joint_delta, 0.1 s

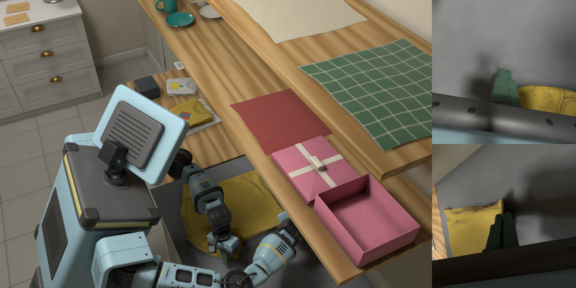R joints 100 33 -74 64 99 -51 19, 708 -167 31, 36 58 -73, 12 -80 -58, 2. L joints 106 -13 -87 76 76 -75 -61, 410 -225 32, -2 -31 -95, -50 83 -26, 0. Torso joints 367. Base. Camera 76 -947 1449, 28 65 -71, 91 -41 -2

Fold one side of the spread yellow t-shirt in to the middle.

R500500500500501500499498 L501500501500501499500515 B500500500
